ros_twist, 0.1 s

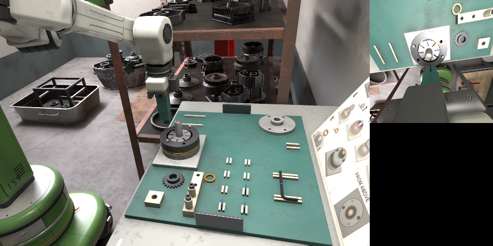R 672 -24 139, 0 0 -100, 0 -100 0, 2. Base. Camera 893 -651 507, -22 83 -52, 97 21 -8

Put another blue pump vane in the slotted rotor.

twist: {linear: {x: 0.019, y: 0.004, z: -0.093}, angular: {x: -0.01, y: -0.03, z: -0.12}}
gripper: {position: 0.001}
cmd_vel: {linear: {x: 0.000, y: 0.000}, angular: {z: 0.00}}
